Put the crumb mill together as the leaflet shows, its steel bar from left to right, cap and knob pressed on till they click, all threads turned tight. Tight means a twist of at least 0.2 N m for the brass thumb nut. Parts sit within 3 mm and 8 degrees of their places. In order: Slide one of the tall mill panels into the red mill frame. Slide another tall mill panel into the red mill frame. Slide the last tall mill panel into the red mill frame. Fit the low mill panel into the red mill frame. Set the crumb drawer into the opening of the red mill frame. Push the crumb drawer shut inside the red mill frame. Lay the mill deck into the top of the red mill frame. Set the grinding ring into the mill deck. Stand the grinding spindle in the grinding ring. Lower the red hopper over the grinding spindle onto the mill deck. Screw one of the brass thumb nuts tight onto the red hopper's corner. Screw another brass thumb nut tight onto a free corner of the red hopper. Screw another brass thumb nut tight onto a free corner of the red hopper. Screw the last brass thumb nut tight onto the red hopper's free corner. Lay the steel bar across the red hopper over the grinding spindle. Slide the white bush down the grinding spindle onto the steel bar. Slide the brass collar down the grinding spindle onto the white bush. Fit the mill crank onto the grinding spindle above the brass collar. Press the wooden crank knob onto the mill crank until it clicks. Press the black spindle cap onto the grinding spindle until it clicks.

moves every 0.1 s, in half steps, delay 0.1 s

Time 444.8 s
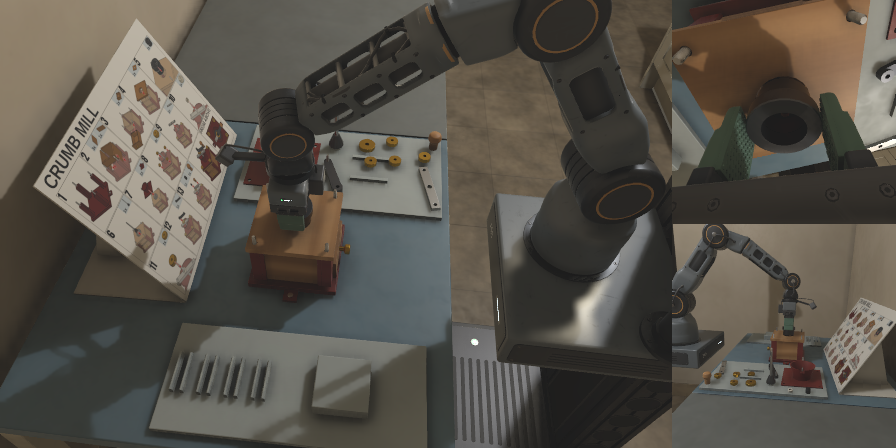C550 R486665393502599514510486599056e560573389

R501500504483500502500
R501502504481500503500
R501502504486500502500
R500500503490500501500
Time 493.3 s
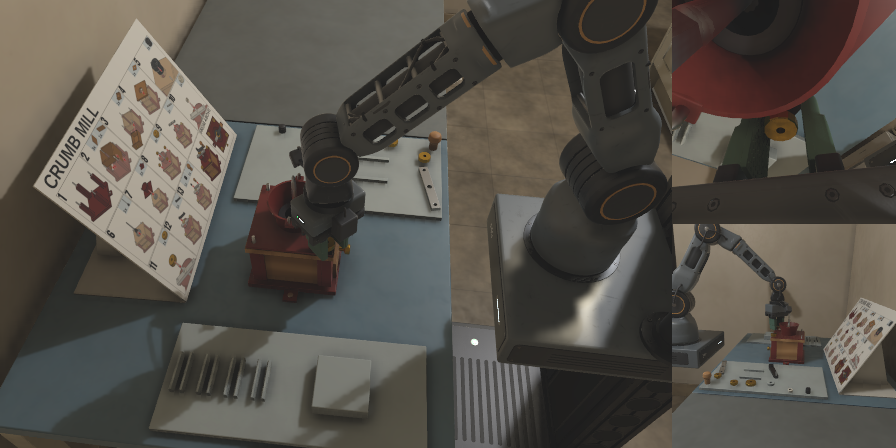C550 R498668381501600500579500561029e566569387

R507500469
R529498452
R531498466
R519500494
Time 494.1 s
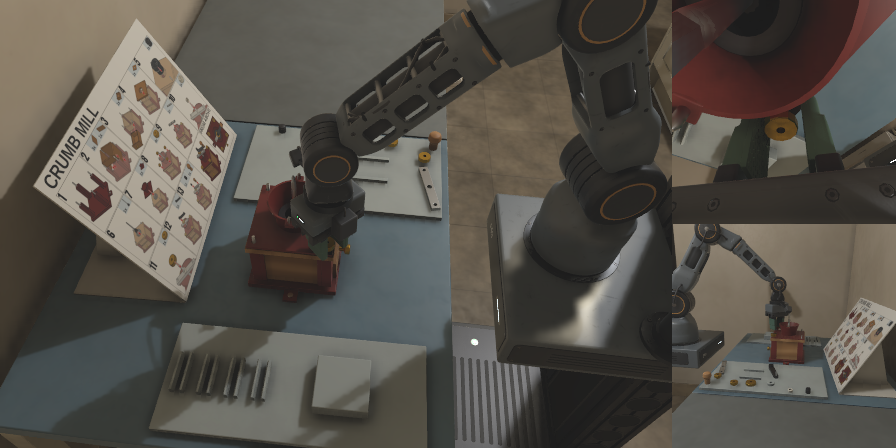C550 R497668381501600500579500561029e566569387

R507500469
R529500452
R531498466
R520498495
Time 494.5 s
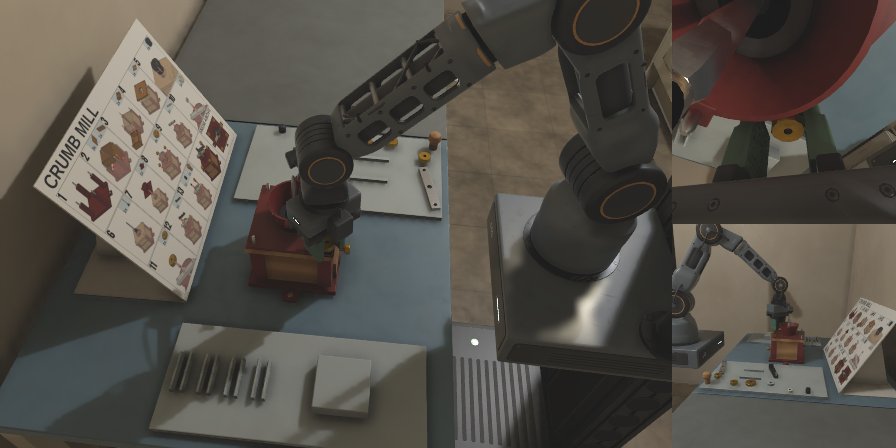C550 R500668376501600500579499561030e569568385

R493500528
R470500547
R467500532
R479500503
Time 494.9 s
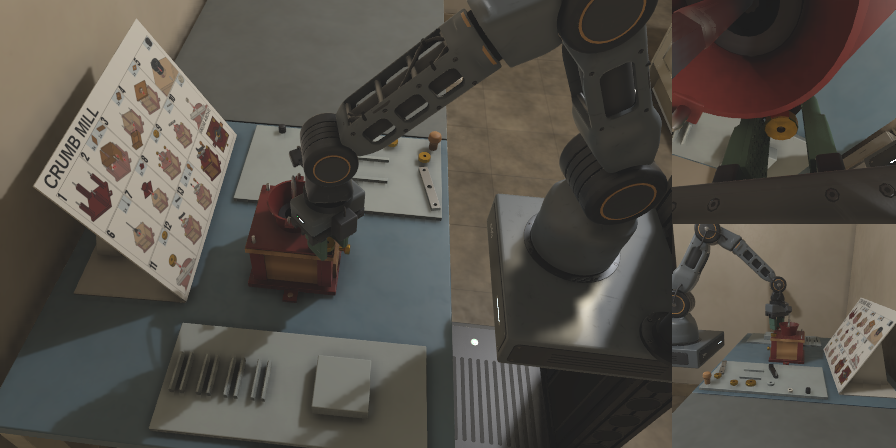C550 R497668381501600500579500561028e566569387

R509500468
R530500453
R531500466
R519500494
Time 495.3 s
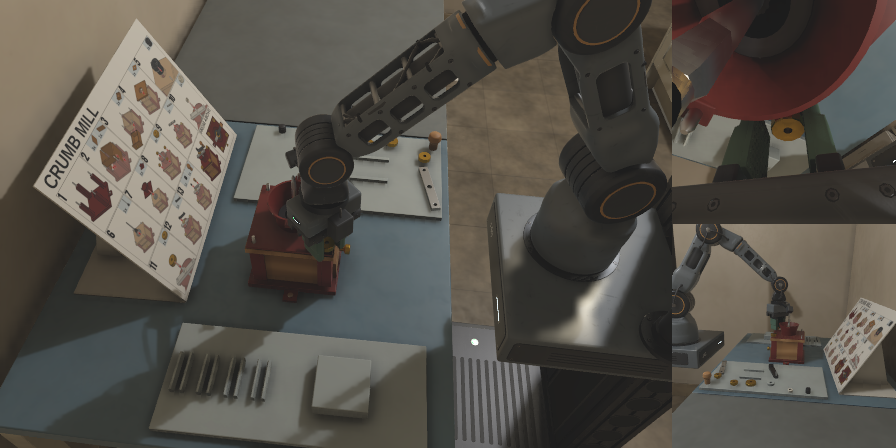C550 R500668376501600500579499561029e569568385

R494500529
R470500547
R467500532
R480500502
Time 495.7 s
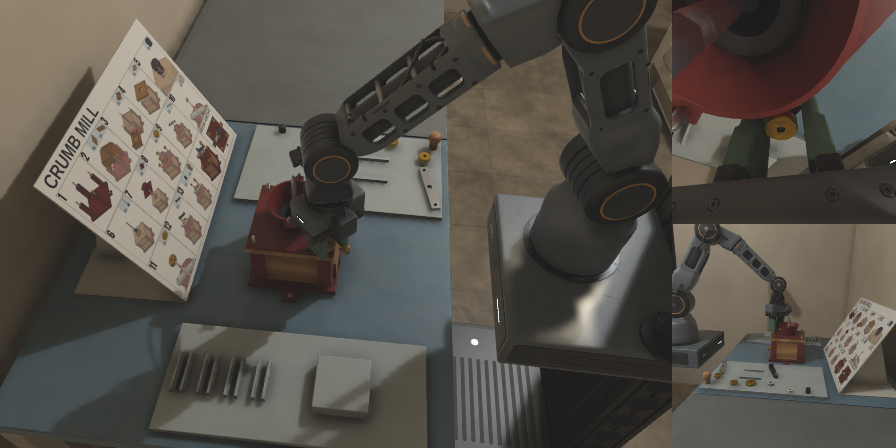C550 R497668381501600500579500561028e566569387

R509500468
R529498452
R531498466
R520500495
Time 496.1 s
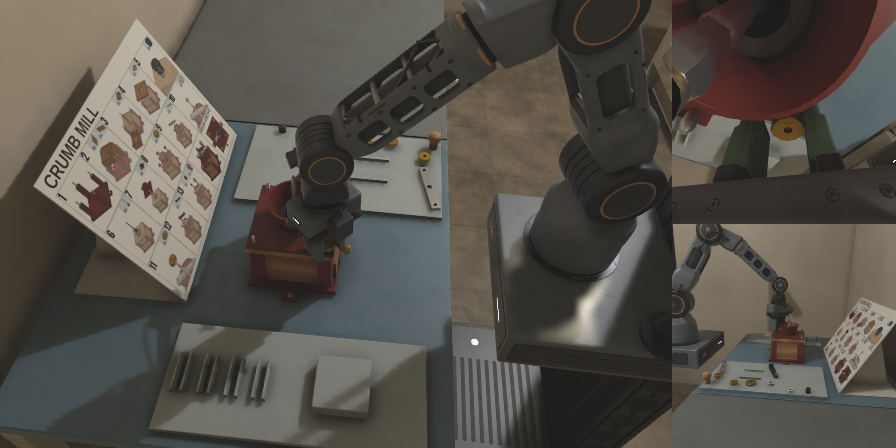C550 R500668376501600501579499561029e569568385

R494500529
R470500547
R467500532
R479500503
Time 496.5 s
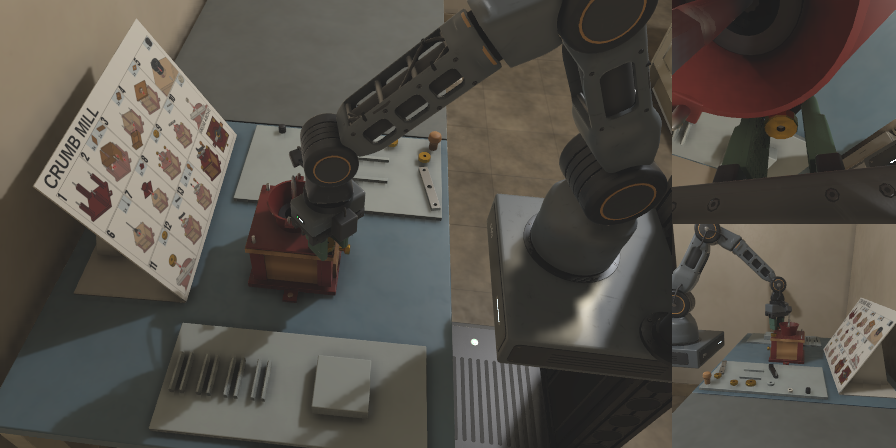C550 R498668381501600500579500561029e566569387

R507500469
R529500452
R531498466
R520500495
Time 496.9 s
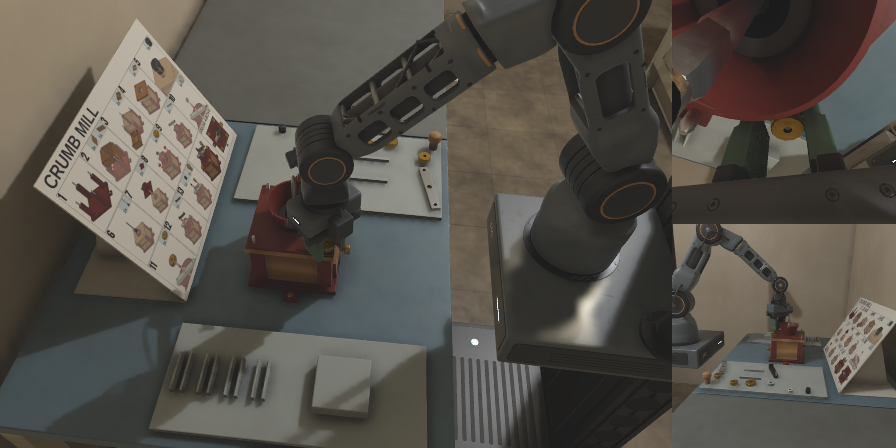C550 R500668376501600501579499561030e569568385

R493500528
R470500547
R467500532
R479500503
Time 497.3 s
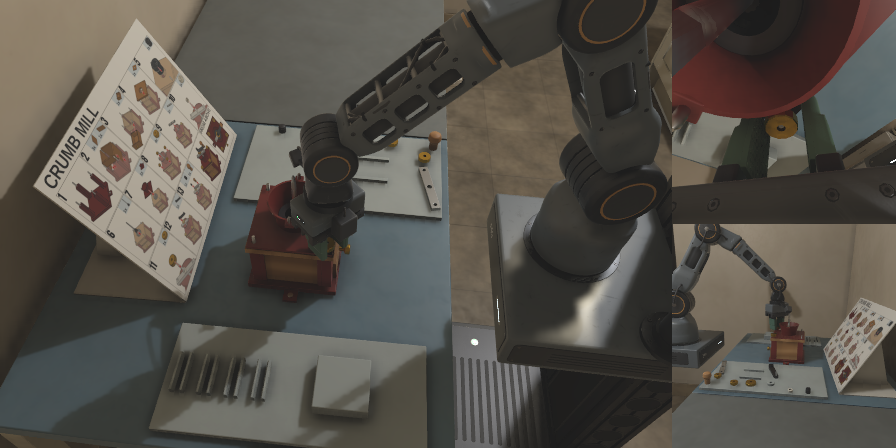C550 R498668381501600500579500561029e566569387

R507500469
R529500452
R530498465
R519498494
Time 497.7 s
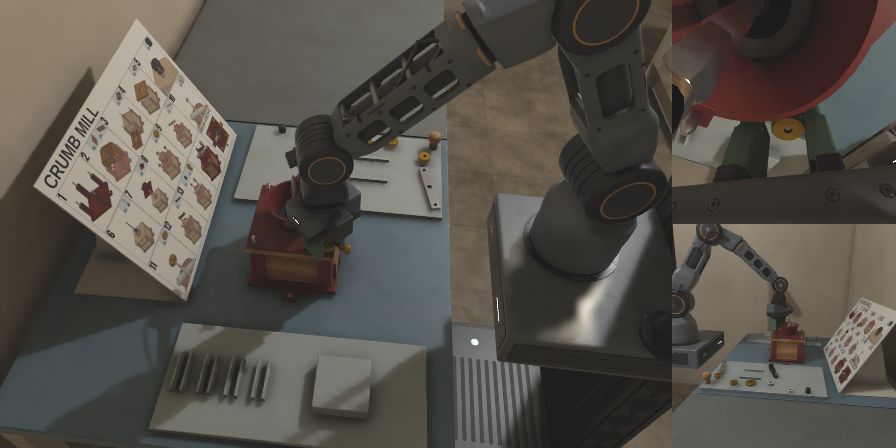C550 R500668376501600501579499561029e569568385

R494500529
R472500547
R467500532
R478500506
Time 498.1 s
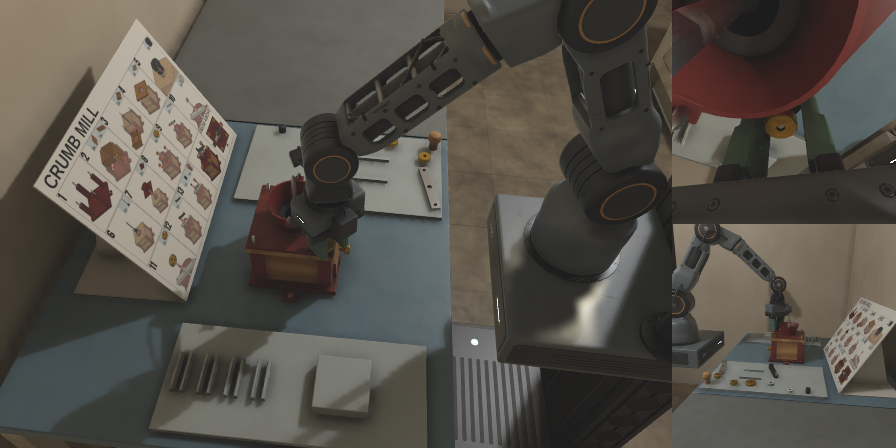C550 R498668381501600500579500561029e566569387

R501500486
R519500480
R518500484
hold
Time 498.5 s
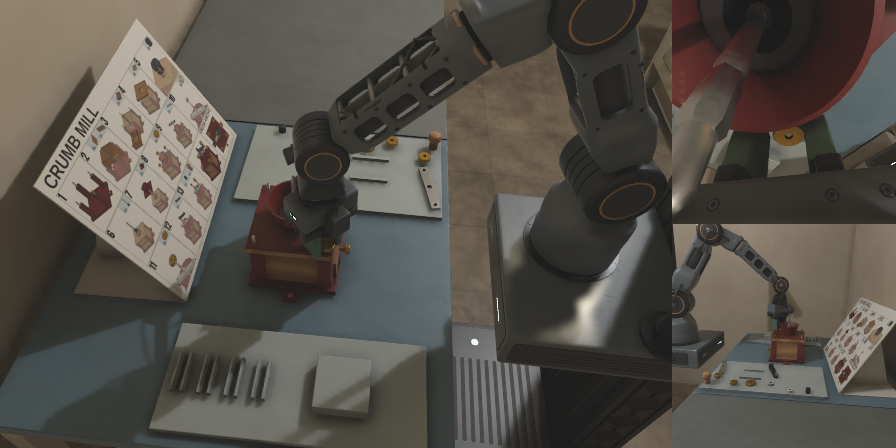C550 R499668379501600500579499561028e567569386

hold
R499500499
R500500497500494500500
R500500500500458500500
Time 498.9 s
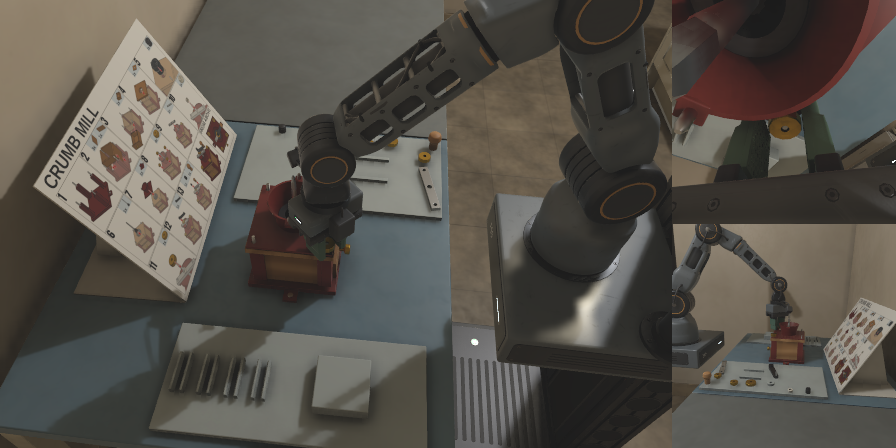C550 R499668378501600500579499561028e567569386

R501500501500420500500
R500498500500402500500
R500500500500398500500
R500500500500396500500
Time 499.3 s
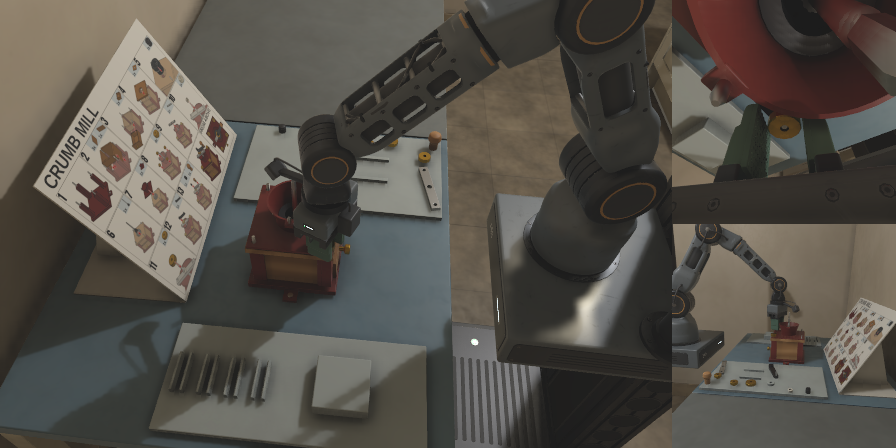C550 R499668378500600500533500595028e568568386

R500500500499404499500
R500500500499440499500
R500500500500480500500
hold
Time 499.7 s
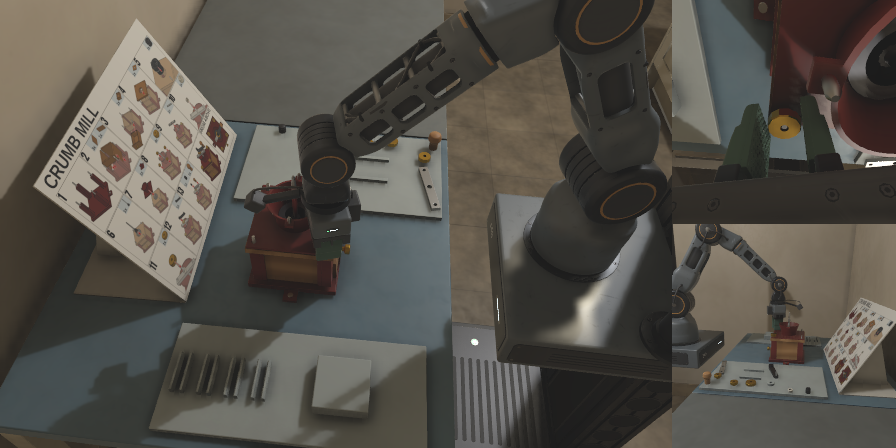C550 R499668378501600500478501597028e567569386

R500500500500500500483
hold
hold
hold
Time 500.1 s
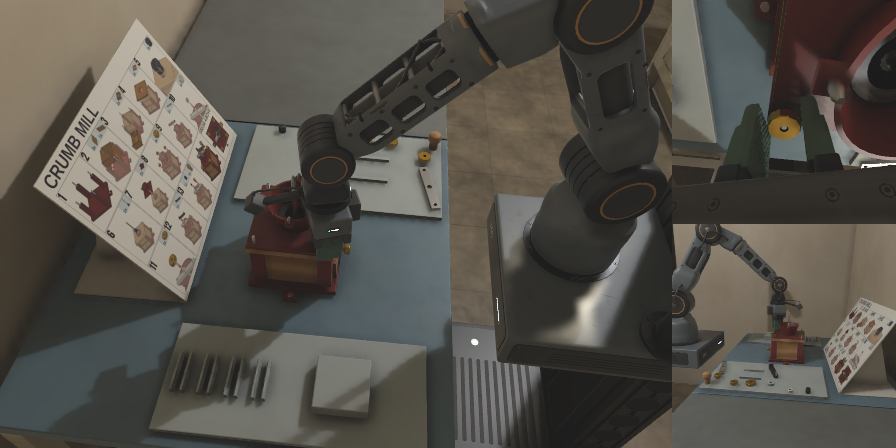C550 R499668378501600500478500597025e567569386

hold
hold
R500498500500508500500
R500498500500546500500
R500498500500586500500
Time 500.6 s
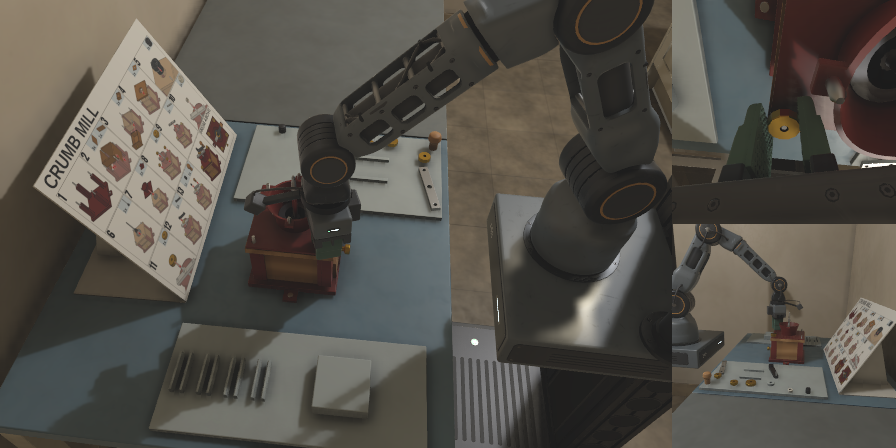C550 R499668378501600500484500599024e567569386

R500498500500606500500
R500498500500610500500
R500498500500610500500
R500498500500610500500
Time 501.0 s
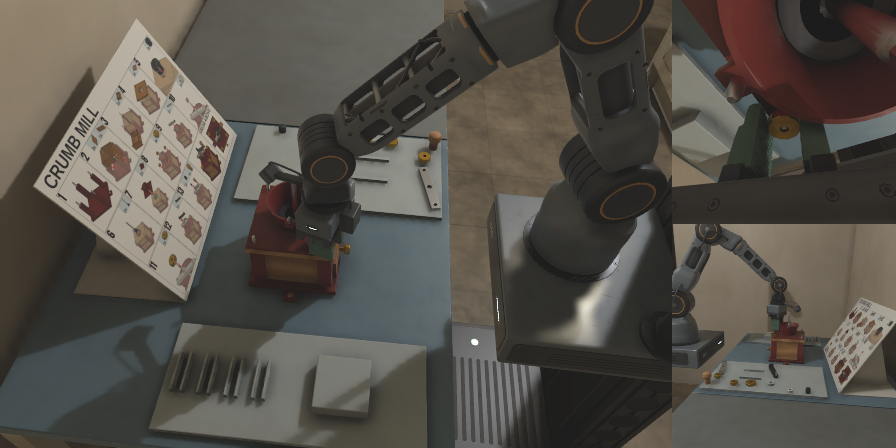C550 R499668378501600500558500582024e568568386

R499498499501608499500
R499498499501608499500
R499498499500610500500
R499498499500602500500
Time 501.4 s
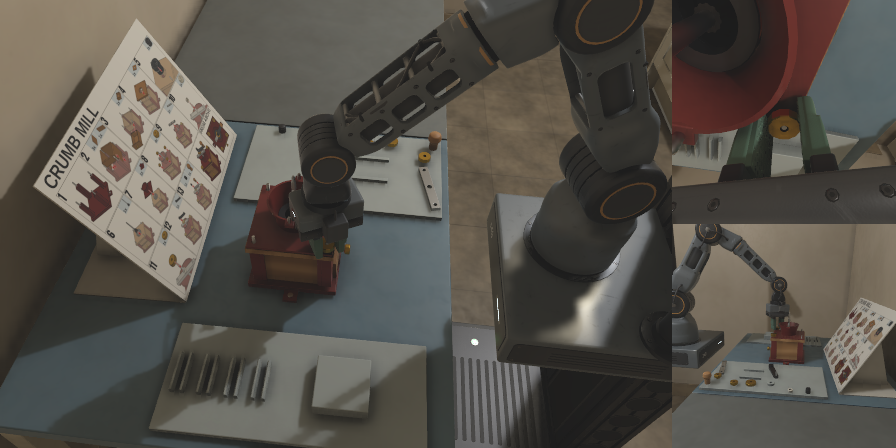C550 R499668378501600500599499514024e567569386

R497498497500564500500
R497498497500524500500
hold
hold
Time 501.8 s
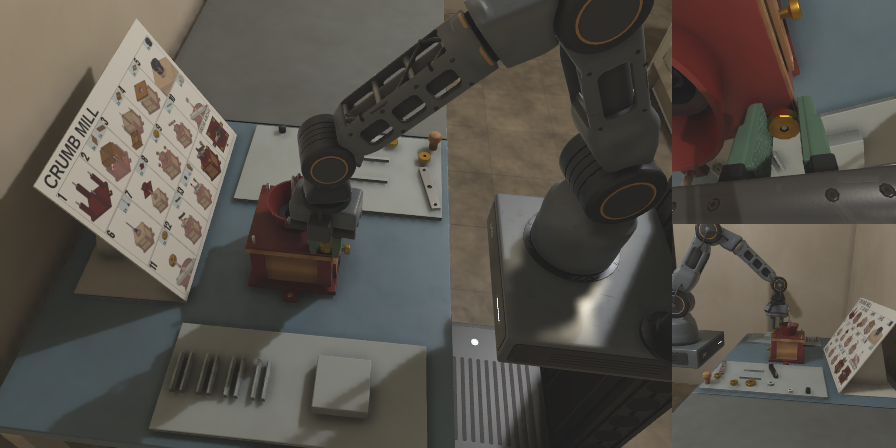C550 R499668378501600500597499475024e567569386

R497498497499528501500
R497498497500552503500
R497498497501540501500
R496498498500514500500
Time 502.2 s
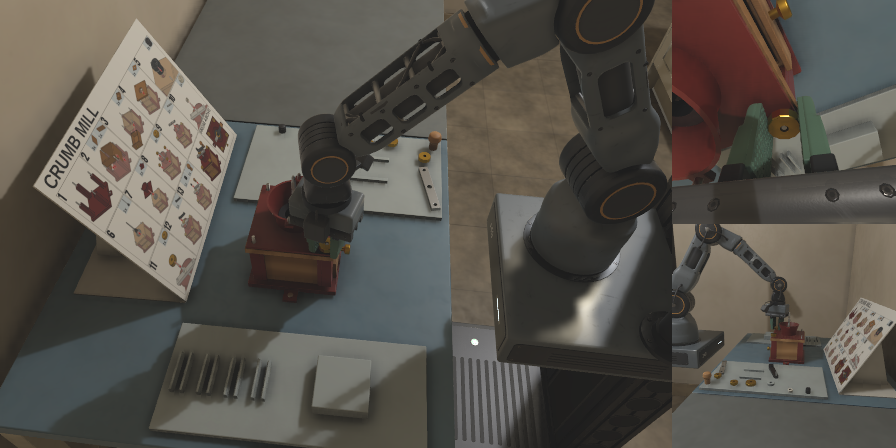C550 R499668378501600500589500453024e568568386

hold
hold
R496498498499500501510
R496498498499500501506
hold
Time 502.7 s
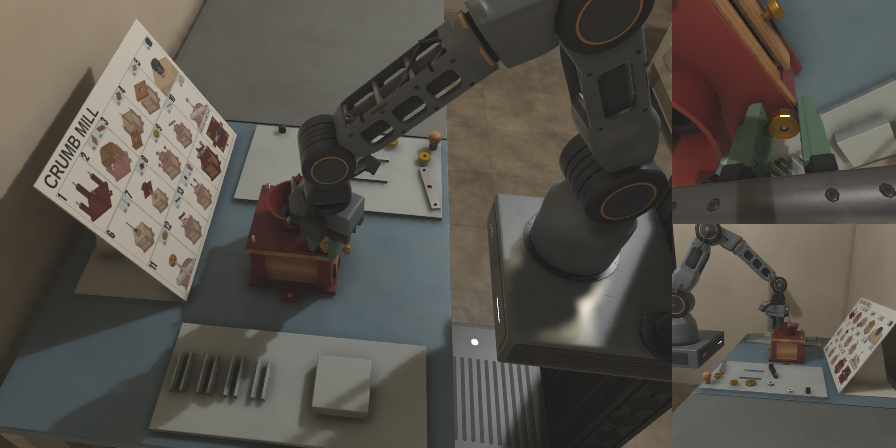C550 R499668378501600500587499451024e568569386

hold
R501500501500478500500
R501500501500442500500
R500500500500416500500
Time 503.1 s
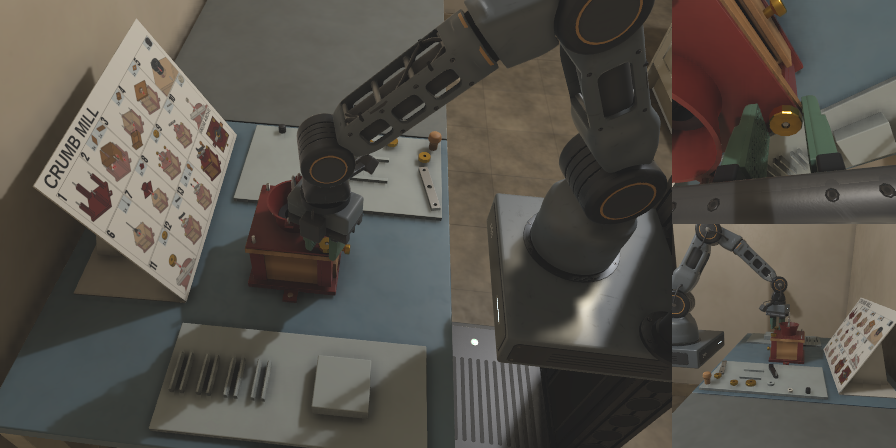C550 R499668378501600500592500461030e568568386

R500500500500406500500
R500500500500406500500
R500500500500406500500
R500500500500428500500
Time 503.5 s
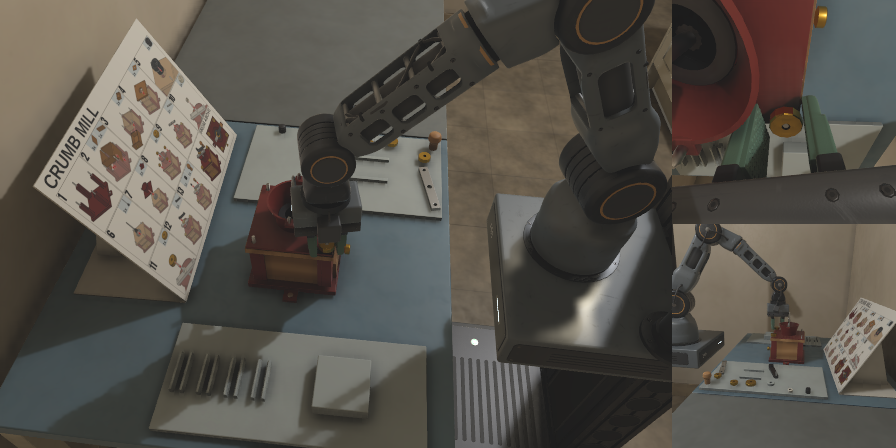C550 R499668378500600500596500529030e568568386

R500500500500464500500
hold
hold
R500500500500500500482
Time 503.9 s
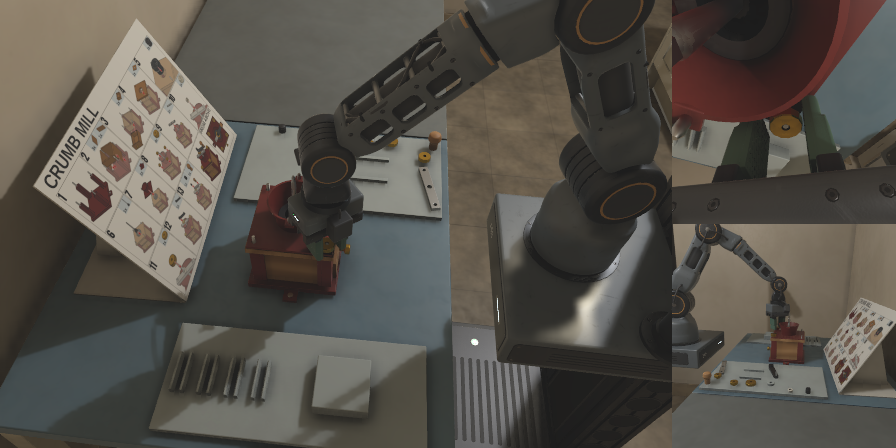C550 R499668378500600500586500551030e568568386

hold
hold
hold
hold
R499500499
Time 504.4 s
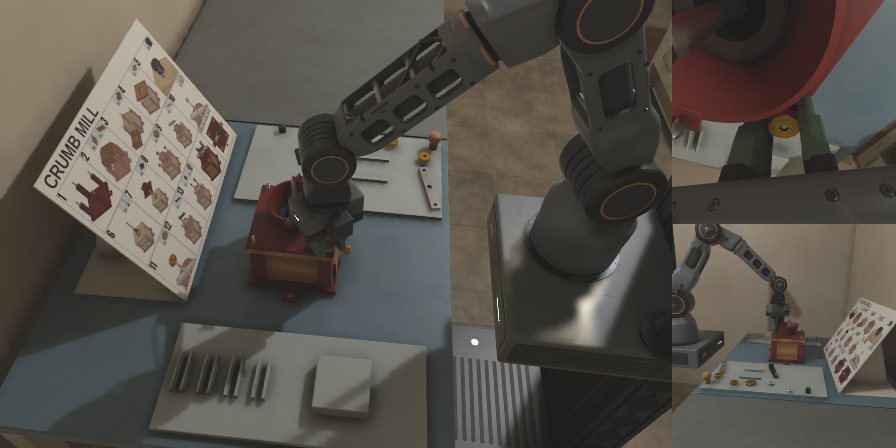C550 R499668378500600500586500552024e568568386

R499500499500524500500
R499500499500566500500
R499500499500596500500
R499500499500606500500
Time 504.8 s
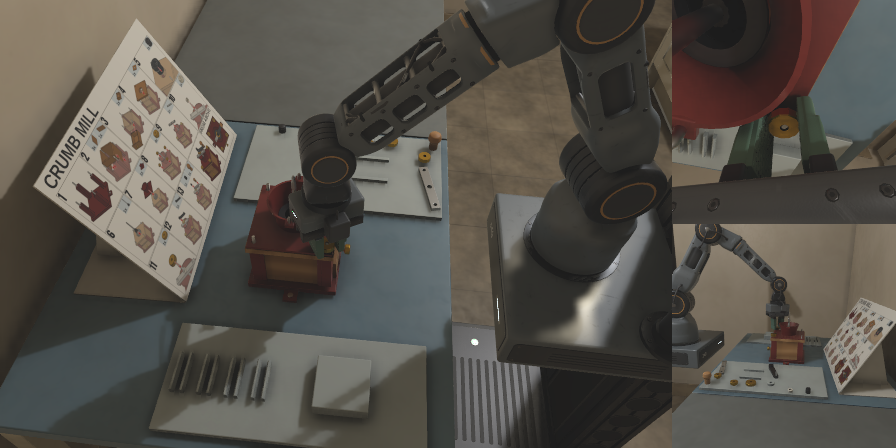C550 R499668378501600500597499523023e568568386

R499500499500584500500
R499500499500542500500
R497500500
hold
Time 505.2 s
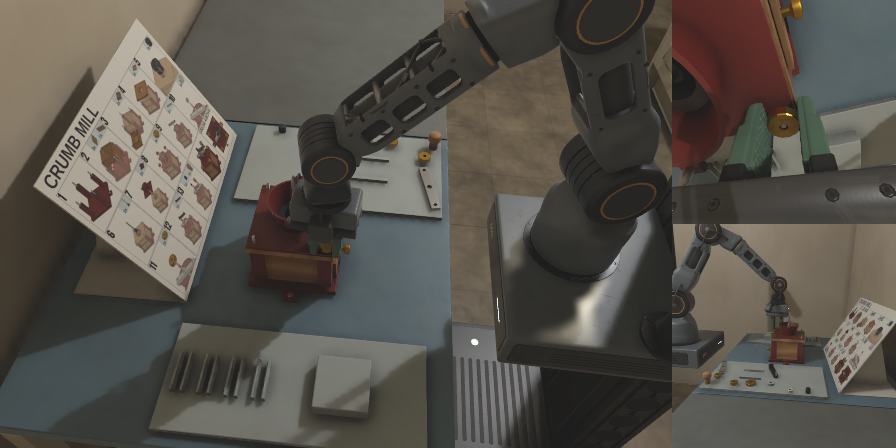C550 R499668378501600500597499477024e567569386

R497500500499504501500
R499500501
hold
R499500501500502500510
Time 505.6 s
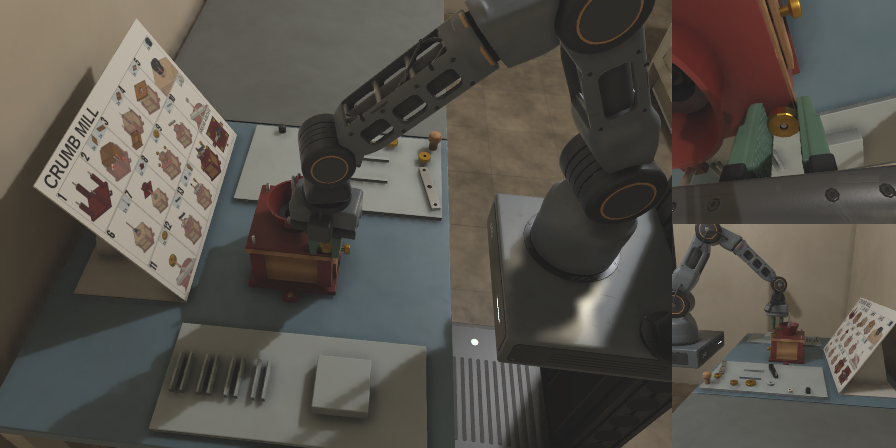C550 R499668378501600499597499476023e568568386

R499500501500502500508
hold
hold
R500490500
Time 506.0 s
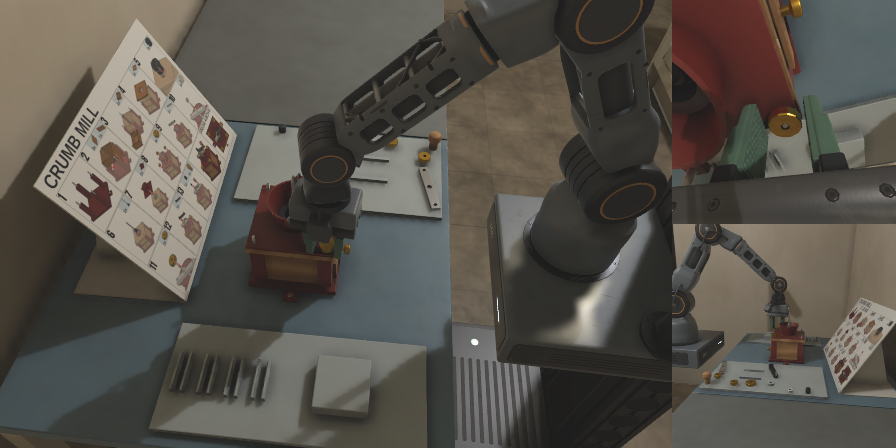C550 R499668378501600499597499476033e568568386

R500470500
R501442504501496501500
R508416515500492500500
R515414538500480500511
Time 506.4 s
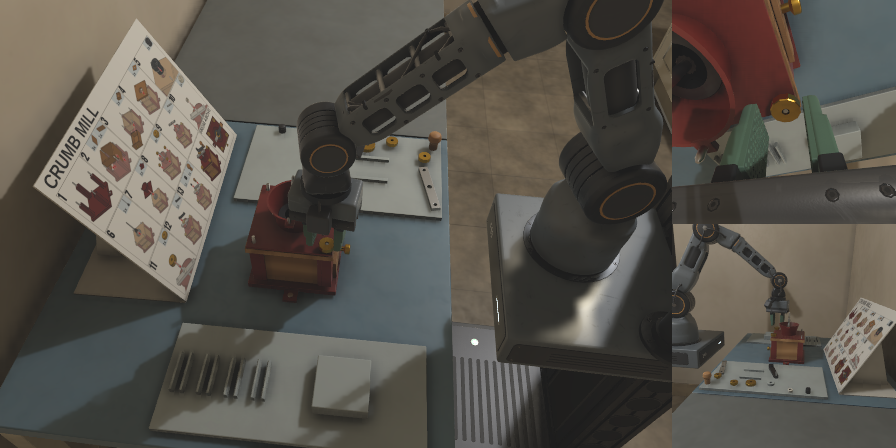C550 R499659379500600500597500477031e574566387

R525436566500464500500
R534472585501452499500
R538508592501448499500
R538532595500448500500
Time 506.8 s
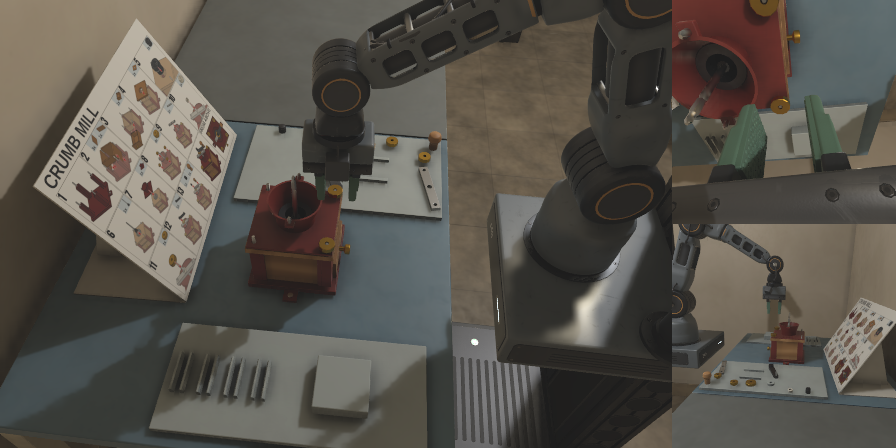C550 R505648394500600500600500505042e583563391

R539542597500448500500
R538544595501446499500
R540544594501446499500
R538546595501446499500
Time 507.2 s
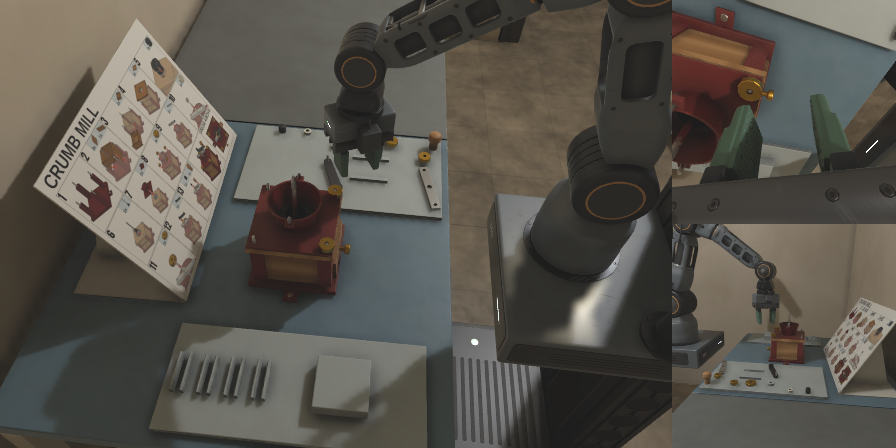C550 R514658417500600499588500548042e583563396

R538546595500448500500
R538544595500448500500
R538544595501446499500
R538544595503446500500
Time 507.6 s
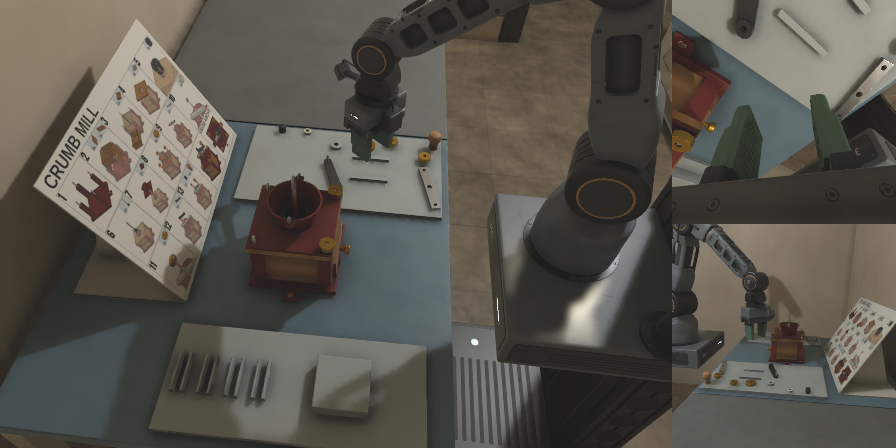C550 R521666435500600499566501575042e580565404

R538546595501448501500
R538544595500448500500
R537542591501448499500
R532536577503456500500
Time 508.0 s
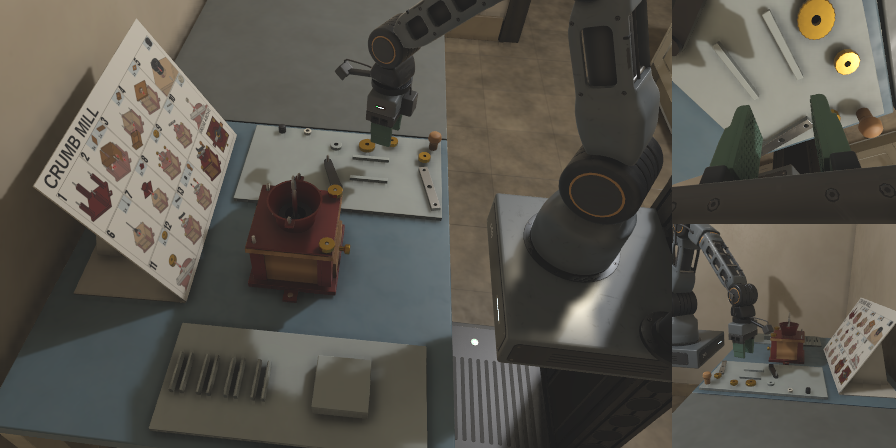C550 R529675455500600499532501595042e576569415

R523528555503470500500
R511516533500482500500
hold
hold
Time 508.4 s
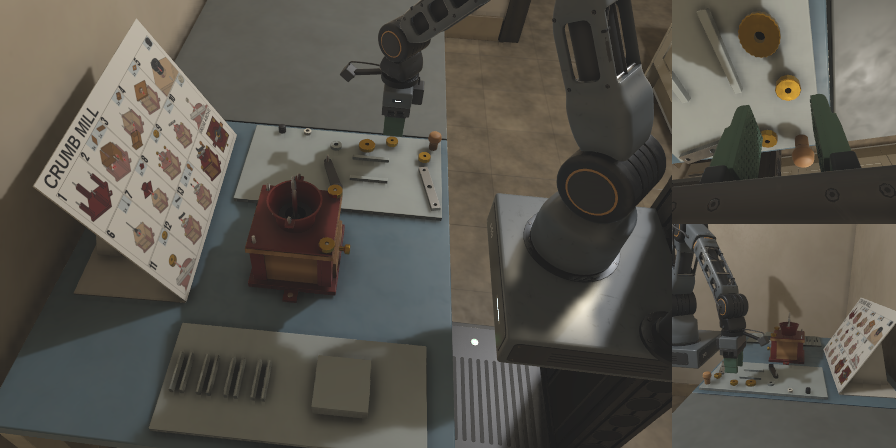C550 R533680465500600499513501599042e575571420

hold
hold
R500514500
R501528501
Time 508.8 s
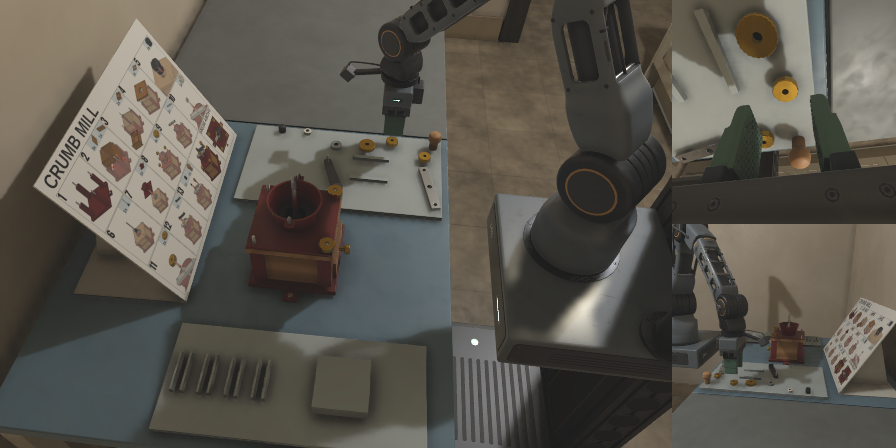C550 R533680465500600499513501599042e575572420

R501542501
R500548500
R499544501
R499532501503500500500
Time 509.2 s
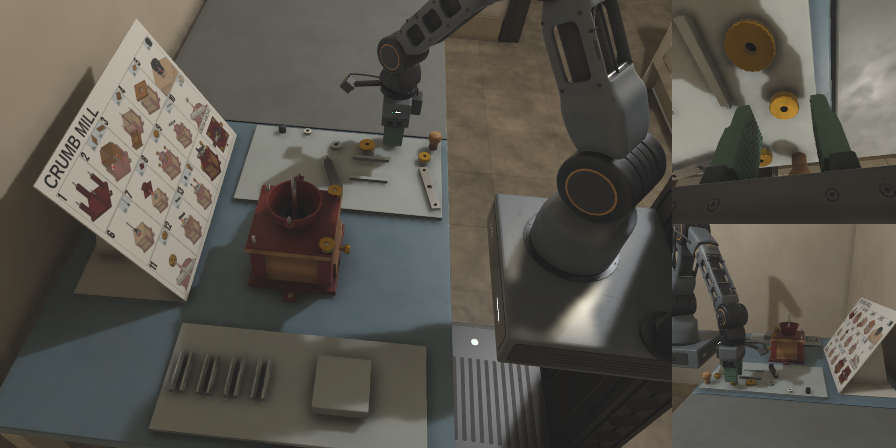C550 R533689465500600499513501599042e571576425

R500516500
R501504499500500500500
hold
R500500500500500500460
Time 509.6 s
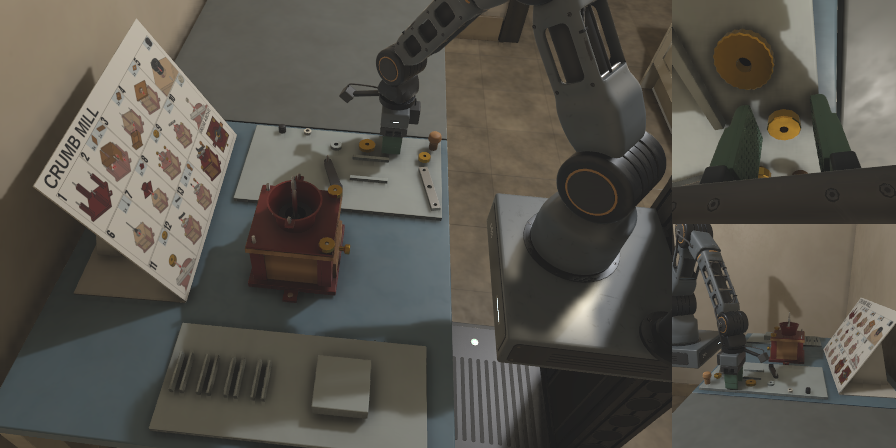C550 R533692465500600500513500599042e570577426

R500500500500500500460
R500500500500500500460
R500500500500500500461
hold
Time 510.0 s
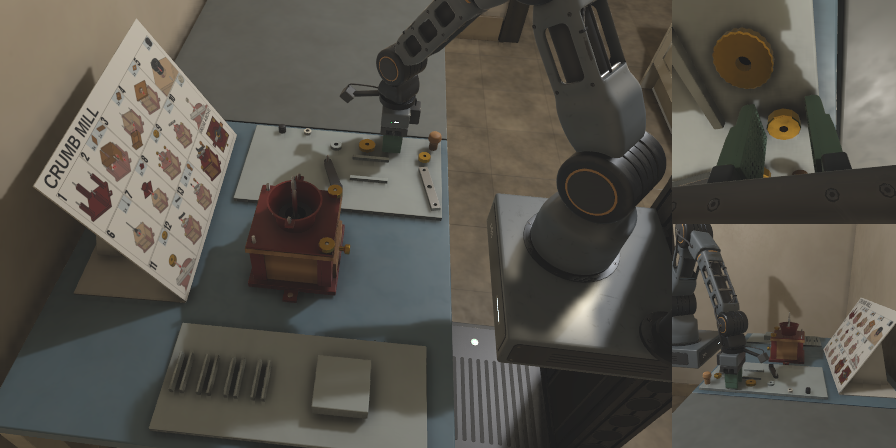C550 R533693465500600500513500599026e570577426

hold
hold
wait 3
R497482497500498500500
R489466491500494500500
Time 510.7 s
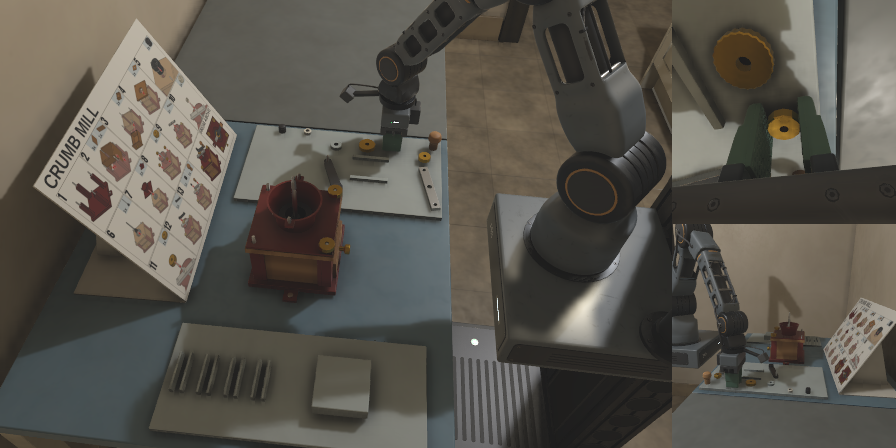C550 R533691465500600500512500599024e570576425

R470454473500478500500
R450450454500460500500
R435454440500450500500
R428460436500446500500
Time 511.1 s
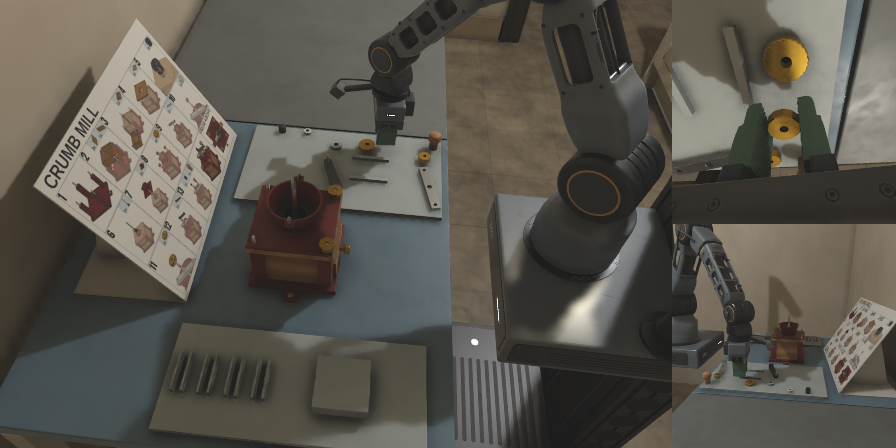C550 R524681456501600500487500599024e571572417

R427464434500444500500
R427464434499444501500
R428464433497444500500
R427464434499444499500
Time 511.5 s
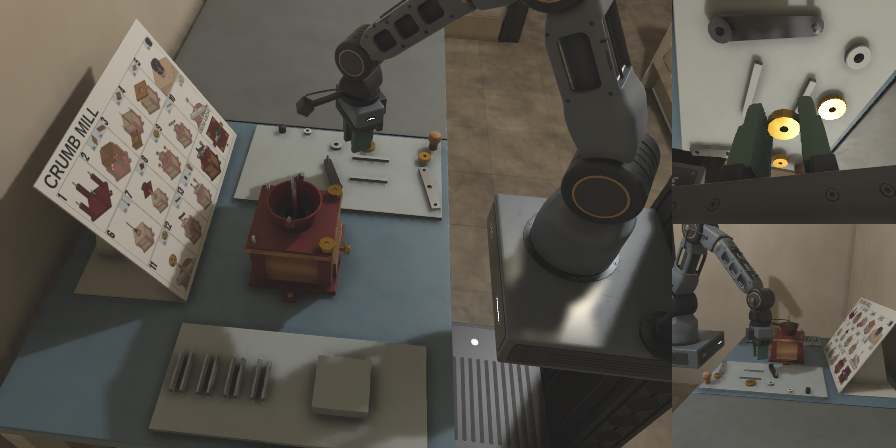C550 R508673442501600500447500585024e567571409

R427464434500444500500
R428464433499444501500
R429462434499444501500
R428464436500444500500
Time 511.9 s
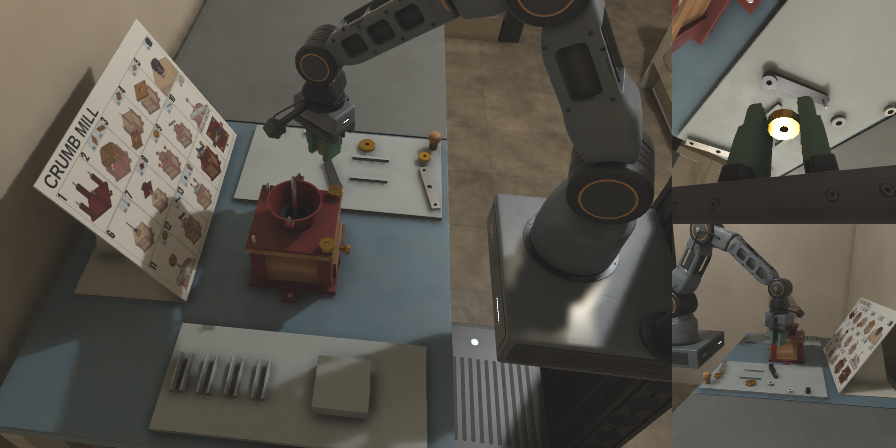C550 R494666429501600500420501560024e562573404

R427464434500444500500
R428468436499446501500
R439484445499454501500
R452502457500462500500
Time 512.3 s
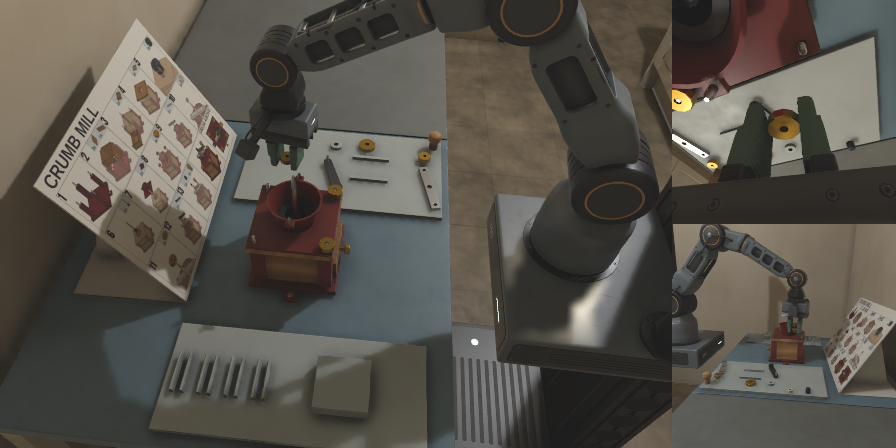C550 R479659415501600500403501523024e555577399

R471522475500478500500
R489532491
R500524500
hold
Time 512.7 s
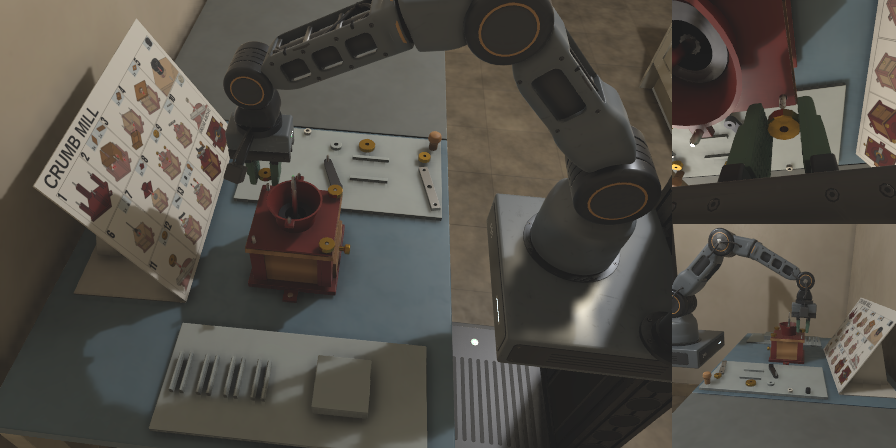C550 R474664410501600500400501509024e551580398

hold
hold
R500506500
R500514500
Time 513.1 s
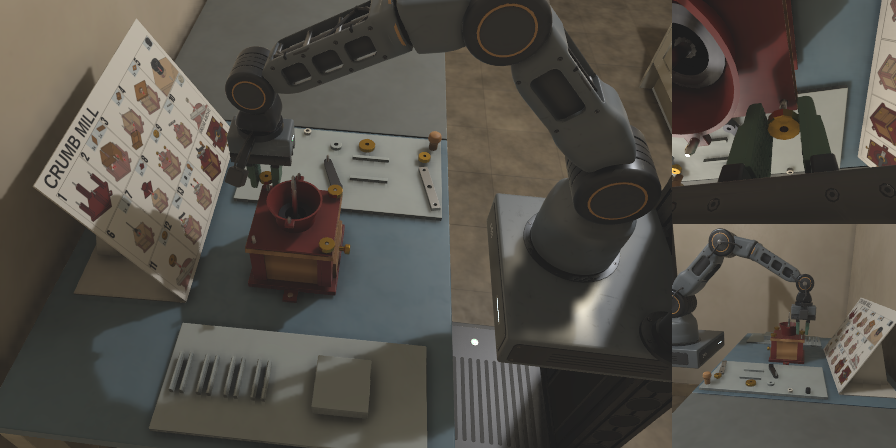C550 R474664410501600500400501509024e551580398

R500518500
R500516500
hold
hold
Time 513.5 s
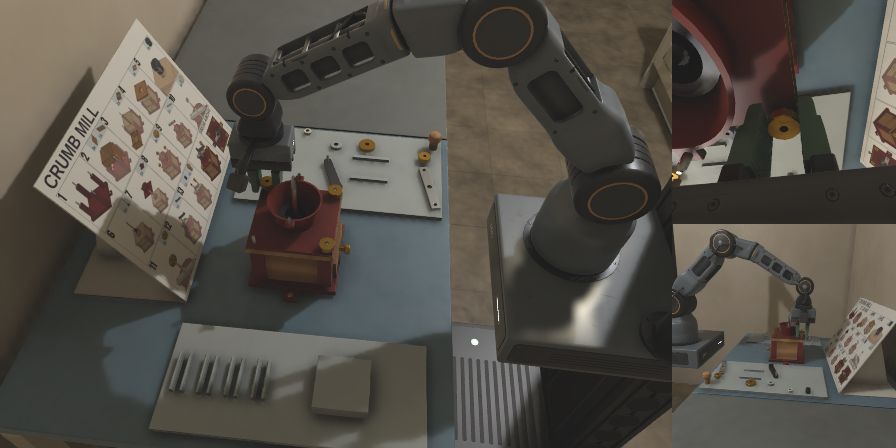C550 R474668410501600500400501510024e550581398

hold
hold
R500502500499546501500
R500502500499590501500
R500502500500608500500
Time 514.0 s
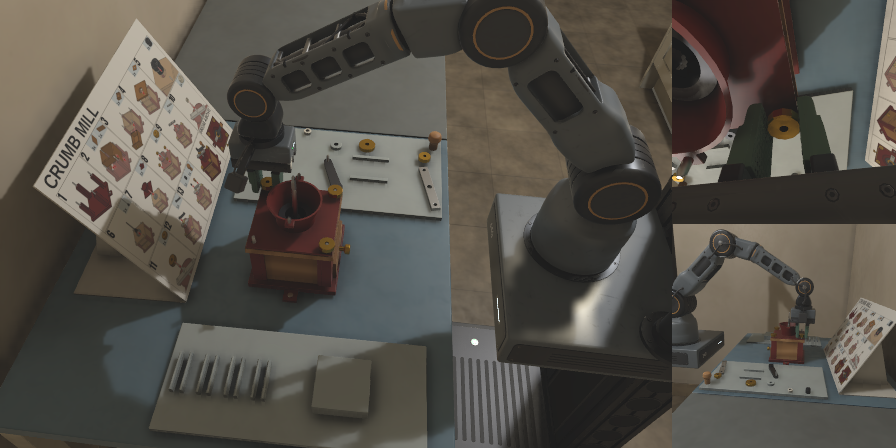C550 R474668410500600500405500532024e550581398

R500502500500602500510
R499502499500566500504
R501502501
R515502505
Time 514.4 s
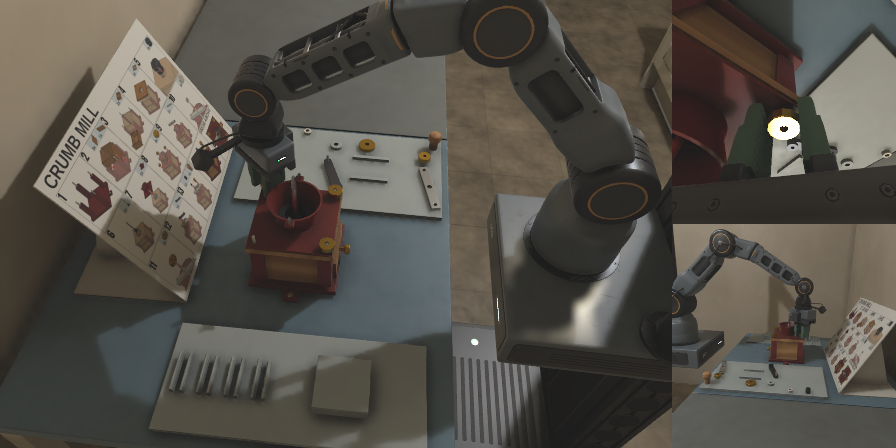C550 R474668410500600500439500579030e550581398

R526500511
R515498516
R495498513
R468500491
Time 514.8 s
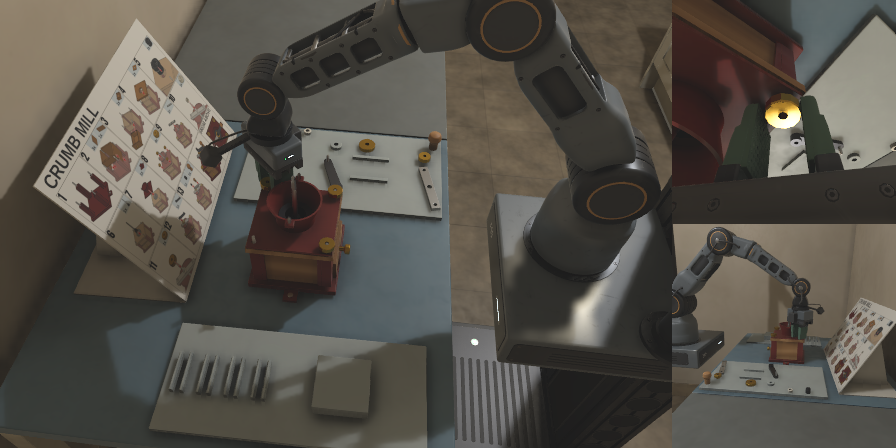C550 R477668413500600500439500579028e551580399

R452500471
R465500467
R497500481
R532500509
